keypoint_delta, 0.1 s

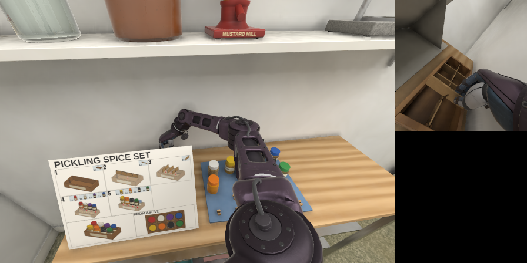R -144 518 502, -2 100 -9, -100 -2 -2, 0, tips 12 33 104, 20 44 105, 5 45 105, -8 35 47, -18 35 43. Base. Head -50 38. Camera 604, 0 62 78, 100 0 0

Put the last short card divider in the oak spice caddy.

R500501500500500500500500500t502513495i498494498m499495497r500500500l500500500 B500500500
